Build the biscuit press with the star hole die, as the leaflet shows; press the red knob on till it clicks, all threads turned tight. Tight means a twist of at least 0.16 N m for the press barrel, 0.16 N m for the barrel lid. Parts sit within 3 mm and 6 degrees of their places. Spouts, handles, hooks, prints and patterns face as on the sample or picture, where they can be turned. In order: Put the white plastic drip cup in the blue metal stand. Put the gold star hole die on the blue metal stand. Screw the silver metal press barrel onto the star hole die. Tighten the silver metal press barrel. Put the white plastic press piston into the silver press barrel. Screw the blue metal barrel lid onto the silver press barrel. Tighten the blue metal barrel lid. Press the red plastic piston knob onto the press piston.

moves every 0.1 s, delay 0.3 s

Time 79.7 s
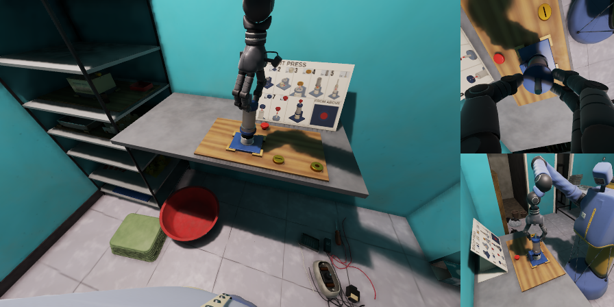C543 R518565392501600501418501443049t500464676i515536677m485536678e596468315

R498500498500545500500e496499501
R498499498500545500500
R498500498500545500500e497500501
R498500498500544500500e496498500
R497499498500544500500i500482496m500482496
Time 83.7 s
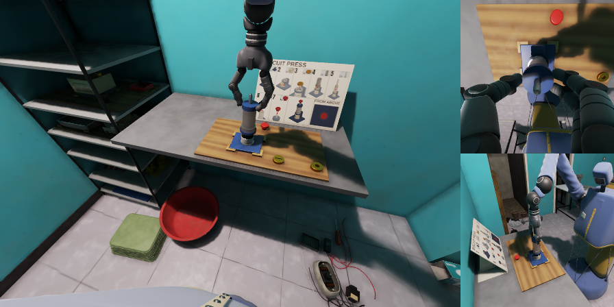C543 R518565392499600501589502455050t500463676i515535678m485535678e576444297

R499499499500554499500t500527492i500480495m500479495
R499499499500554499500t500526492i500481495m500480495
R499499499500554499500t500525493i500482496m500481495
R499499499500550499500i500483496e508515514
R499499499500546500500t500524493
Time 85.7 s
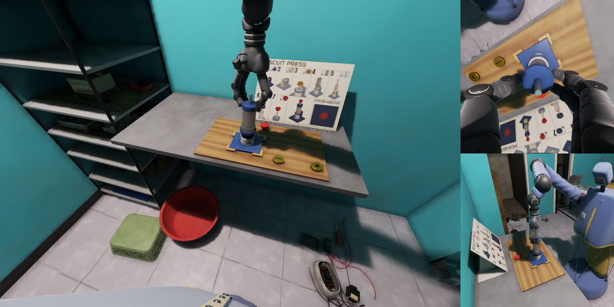C543 R518566392501600499444501583051t500463676i515536678m485537678e593466314

Ri500503500m500503500
R499499499500497500500i500502500e497496497
R499499499500484500500e488482488
R499498499500469500500t500499500i500501500
R499497499500457500500
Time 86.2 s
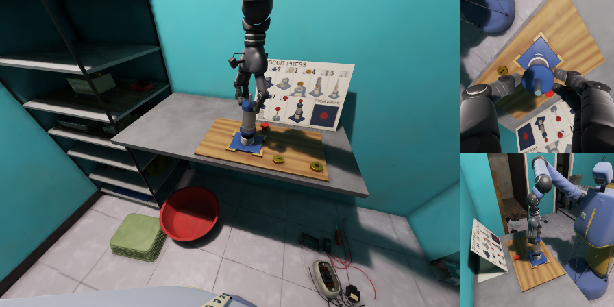C543 R518566392501600499452501588060t500458676i515541678m485541678e593465313

R499499500500451501500
R500500501500448500500
R499499500500447500500e488486490
R498499499500446500500
R499498499500445500500e486484487
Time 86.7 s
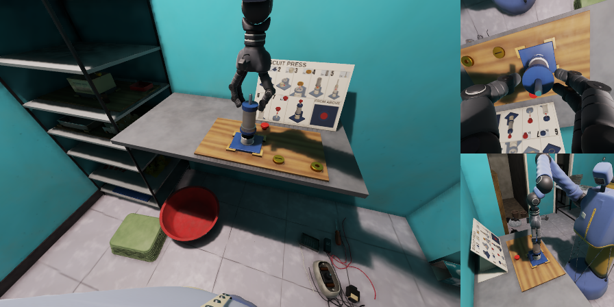C543 R518566392501600499405501531062t500457676i515541678m485541678e587456308

R499499500500445501500
R499498501500445501500e485486487
R499499500500445500500
R498499500500444500500
R498499499500444501500e483487489
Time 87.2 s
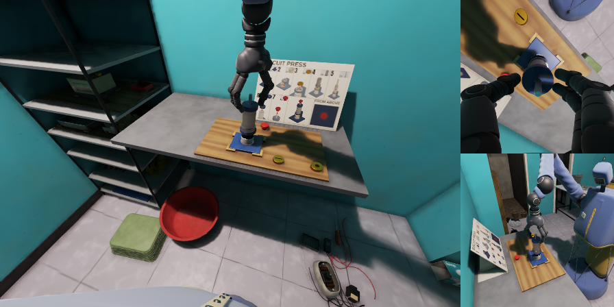C543 R518566392501600500416501445062t500457676i515541678m485541678e579448301

R499499500500445501500
R499499499500445501500
R498499499500443501500e480490489
R498499500501442500500
R498498499501442500500
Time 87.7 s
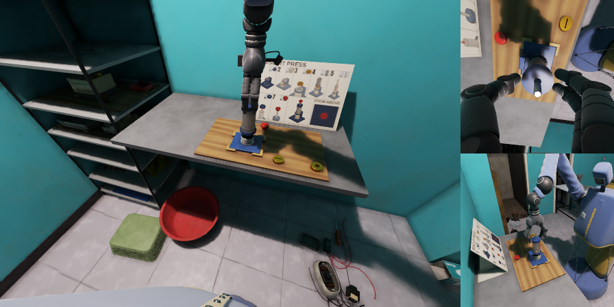C543 R518566393500600501502501400062t500457676i515541678m485541678e570440294

R499499499500445501500t500505500i500495500m500495500
R500499499500454501500e497500501
R499499500500467500500t500505500i500495500m500495500e510505507
R499499499500484500500t500501500i500499500m500499500e514507509
R499499499500500500500t500512497i500491498m500491498e516508510
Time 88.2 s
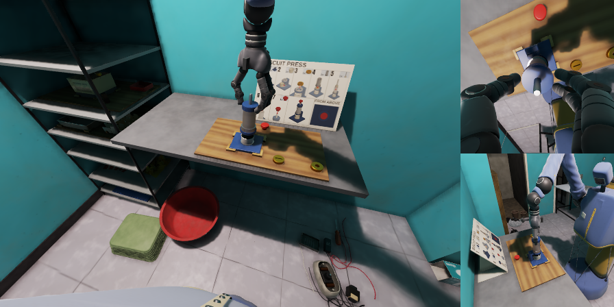C543 R518566393499600501590501456056t500460676i515538678m485538678e560436289

R499499499500517500500t500526492i500480495m500481495e527514516
R499499499500531500500t500537486i500472492m500472492e531518519
R500499499500544500500t500535487
R499499499500552499500t500535487i500473492m500473492
R499499499500556499500t500534488i500475493m500474493
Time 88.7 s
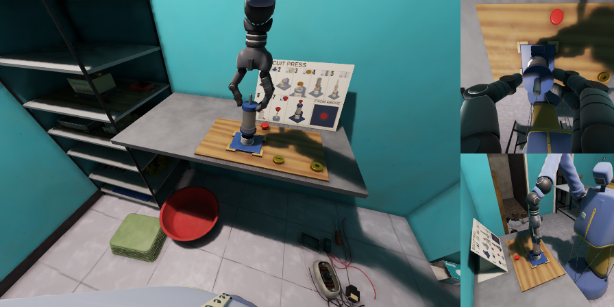C543 R518566393498600501586502449050t500463676i515536678m485536677e572441294

R499499499500556499500t500532489i500476493m500476493
R499499499500555499500t500531490i500477494m500477494e513516516
R499499499499554499500t500530490i500478494m500478494
R499499499499554500500t500529491e510516515
R500499499500553500500
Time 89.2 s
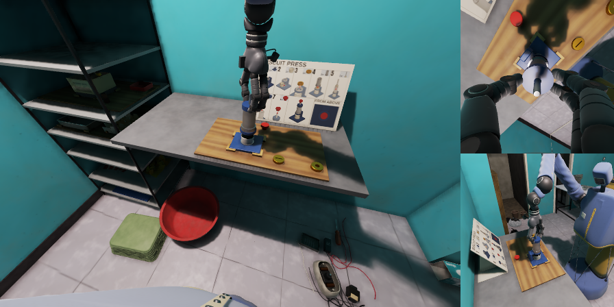C543 R518566392499600502515502401050t500463676i515535678m485535678e583449301

R500499499500551499500
R499499499499547499500e502511511
R499499499499545499500
R499499499500547499500e504511510
R500499499500551500500t500528491i500479494m500479494
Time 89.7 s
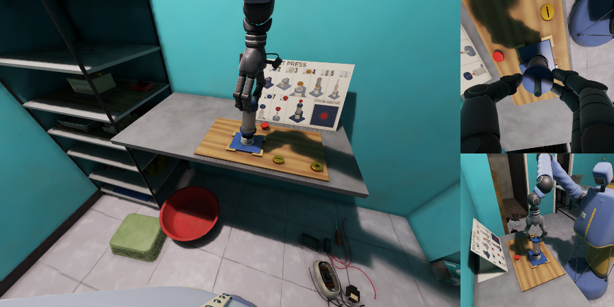C543 R518566392501600501422501437050t500463676i515535678m485535678e588456307

R500499499500552500500e508516512
R500499499500552500500
R499499499500550499500
R499499499500548499500e503511508
R499499499500544500500t500528491i500477494m500477494e495496498
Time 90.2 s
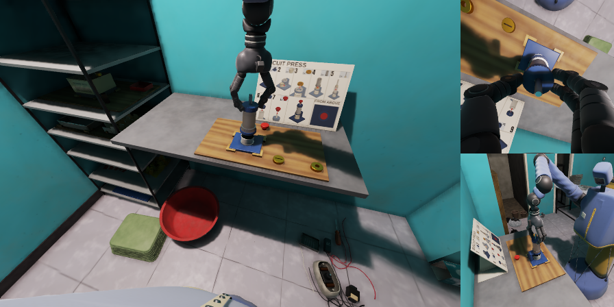C543 R518566392501600500403501522050t500464676i515536678m485536678e593463312

R499499499500537500500e490486491
R500499499500529500500e488485491
R500499500500522500500e492490494
R500499500500515500500
hold
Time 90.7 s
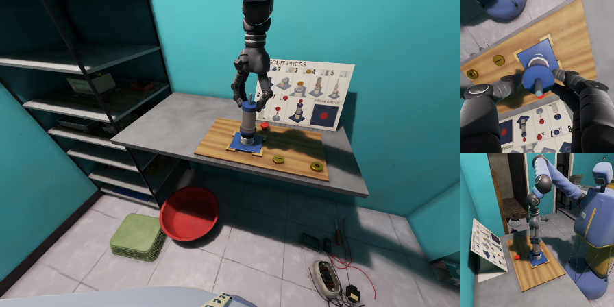C543 R518566392501600499439501579050t500464676i515536678m485536678e591461311

Rt500526492i500478494m500478494
hold
hold
R499499499500500500500
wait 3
R499499499
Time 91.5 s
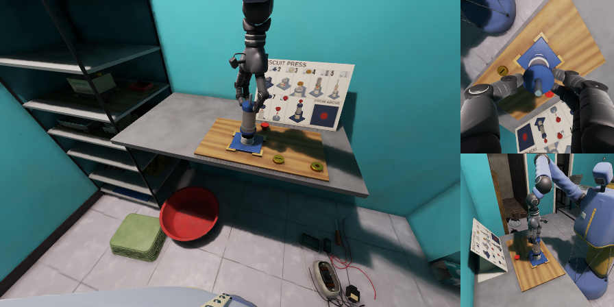C543 R518566392500600498453502588049t500464676i515536678m485536678e590460311

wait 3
R500499499500499500500t500521494i500482496m500482496
R500499500501499500500t500508498i500493499m500493499
Rt500499500i500501500m500501500
R500498499501501500500t500498500i500502500m500502500
R500492500t500497500i500503500m500503500
R500484501500501500500t500496500i500503500m500503500
R503478505t500497500
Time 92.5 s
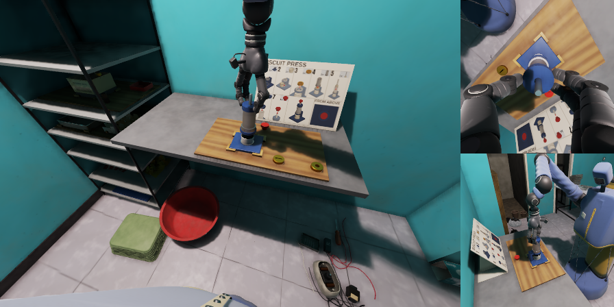C543 R518566392500600499453501588054t500462676i515538678m485538678e590460310

R509479512t500503501i500496500m500496500e487488493
R519490525500499500500t500508499i500493499m500493499e486494498
R527505535500498500500t500502501i500497500m500497500e491506509
R530525538t500509499i500493499m500493499e500520519
R528540534501498500500t500499501i500500501m500500501e506527524
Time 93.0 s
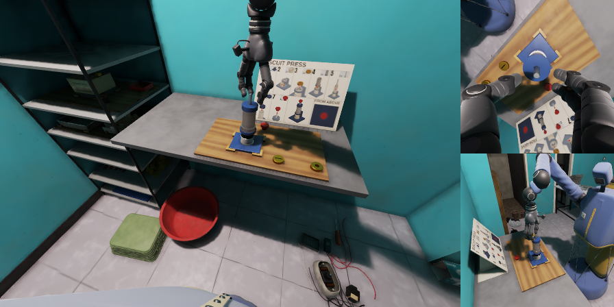C543 R525558400500600499453501588049t500464676i515536678m485536678e586455308

R522550528e510532525
R518553523e510533525
R515553520502499500500i500501500m500501500e510533523
R514549517502498500500
R510536512
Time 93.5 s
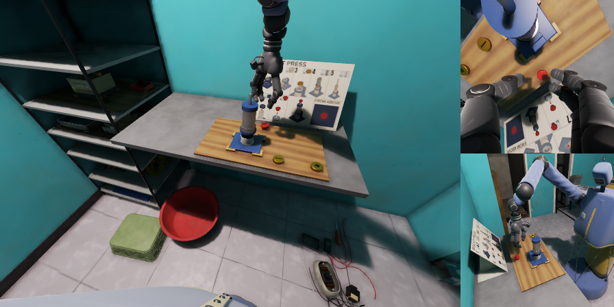C543 R538582416500600498451501587049t500464677i515535679m485535678e588469318

R505522508
R501509503
hold
hold
hold
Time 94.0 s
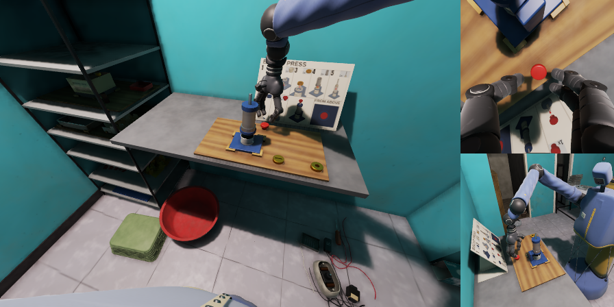C543 R542595421500600500450500586049t500463677i515535678m485535678e591479324

R499505500
R498511500
R498517500
R499518500500500499500t500505500i500495500m500495500
R499516500t500511500i500488500m500488500e498510507
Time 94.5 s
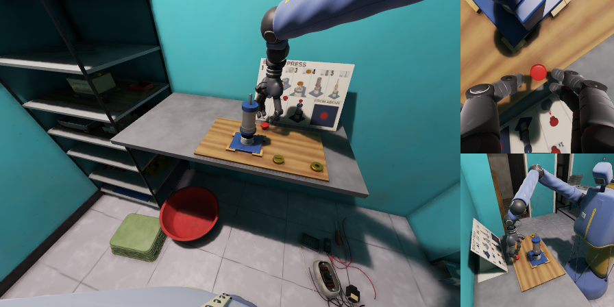C543 R542598421500600500450500586049t500463677i515535678m485535678e592480325

R499512499t500509498i500493499m500493499e498507505
R499506499501499500500t500503500i500497500m500498500
R499502499501498500500t500504499i500497499m500497499
Rt500516495i500487496m500487496
Rt500527489i500478493m500478493
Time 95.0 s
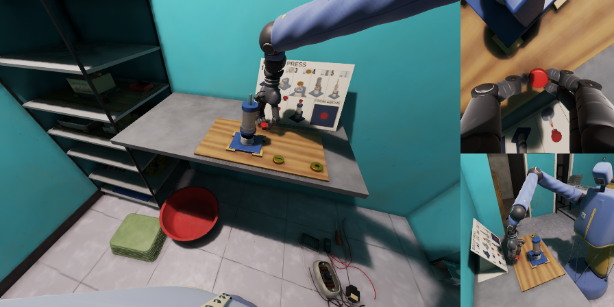C543 R542606421500600500449500586033t500472676i515527678m485528678e593484327

Rt500523490i500480493m500481494
hold
Rt500521491i500482494m500483494
Rt500521492
hold
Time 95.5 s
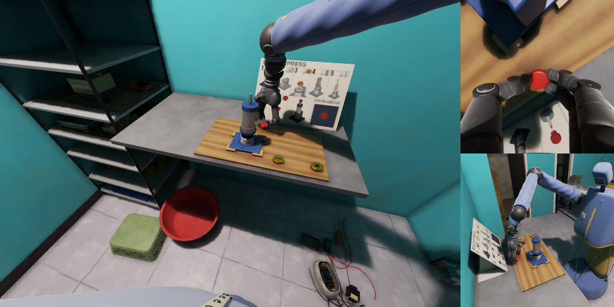C543 R542606421500600500448500585026t500476675i515525677m485525677e593484327

R498498500
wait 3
R499491499
R498483498
R495470494
R491461489t500522491i500481494m500482494e493480489
R486451483e491473484
